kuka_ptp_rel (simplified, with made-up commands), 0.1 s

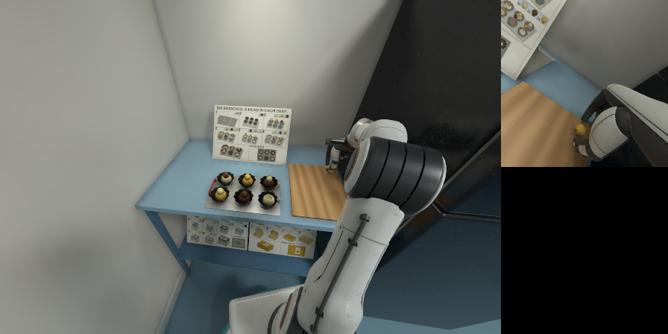R joints 40 19 91 11 43 -47, 616 -376 904, 0 1 -100, 95 -31 -1, 24, tips 21 35 177, 22 97 179, 9 62 105, -14 57 94, -30 56 85. Torso joints 363. Base. Head -10 39. Camera 26 140 1441, 76 -13 -63, -17 -98 0

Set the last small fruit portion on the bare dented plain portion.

GRIP(11.0)
SET_thumb({thumb_x 0.0, thumb_y 6.0, thumb_z 0.0})
SET_index({index_x 1.0, index_y -6.0, index_z 0.0})
